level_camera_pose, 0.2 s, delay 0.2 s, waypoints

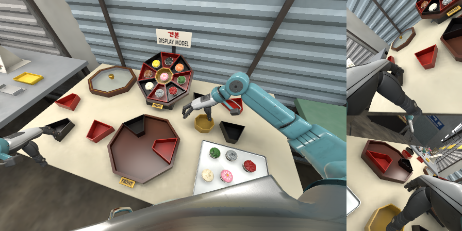R 112 454 337, -1 100 0, -99 -1 16, 96, tips 15 -13 123, 21 105 124, 4 106 125. L -459 433 179, 0 100 0, 17 0 -99, 96, tips 15 12 123, 21 -106 124, 4 -106 125. Base. Head -13 53. Camera 534, 0 79 61, 100 0 0
R528614334499600500401499516096t500500500i500500500m500500500 L385608295500600500517500401096t500500500i500500500m500500500 B500500500 E500500

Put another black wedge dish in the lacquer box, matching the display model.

R540615357500600500400500507096
